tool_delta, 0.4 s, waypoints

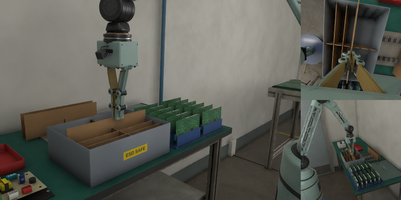R -105 264 866, 0 100 0, -72 0 69, 2. Base. Camera 1160, 1 24 97, 100 -2 0

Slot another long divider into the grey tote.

R500500534499500500498 B500500500
